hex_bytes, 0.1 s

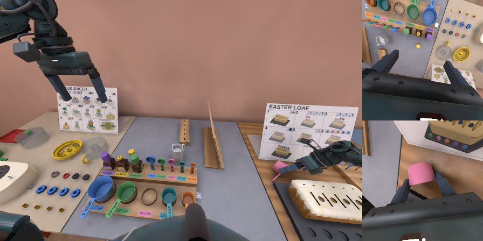R 495 535 310, -49 86 16, 83 41 37, 62. L -294 169 334, 0 100 -1, -100 0 9, 110. Base. Head 5 38. Camera 571, 0 61 79, 100 0 0

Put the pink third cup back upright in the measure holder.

80080080080080080077D800800800800800800000800800800800800
